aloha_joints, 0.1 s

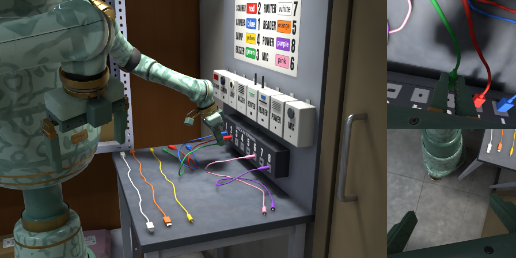R joints 75 59 -69 114 -114 116 -142, 357 -232 1165, -24 26 -93, 39 91 16, 110. L joints -27 57 9 100 58 -70 69, 308 565 913, 27 25 -93, -64 77 2, 11. Torso joints 481. Base. Camera 766 -740 1394, -38 88 -30, 92 39 -2
[-0.472, 1.002, 0.153, 1.742, 1.014, -1.218, 1.213, 0.10, 1.310, 1.035, -1.211, 1.987, -1.985, 2.027, -2.477, 1.00, 0.481, 0.000, 0.000, 0.000]

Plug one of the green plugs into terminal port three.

[-0.394, 1.009, 0.110, 1.667, 1.039, -1.203, 1.167, 0.00, 1.310, 1.035, -1.211, 1.988, -1.985, 2.027, -2.477, 1.00, 0.481, 0.000, 0.000, 0.000]
